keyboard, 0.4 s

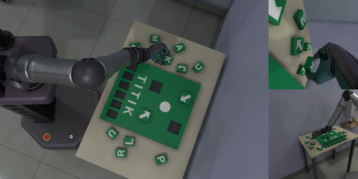R 147 1328 464, 69 66 -31, 41 0 91, 18, tips 15 23 124, 15 69 126, 6 45 63, -10 42 56, -22 41 51. Base. Camera 1395, 0 97 23, 100 0 0

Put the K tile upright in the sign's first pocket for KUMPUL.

> a88 f6 s10 q1 x15
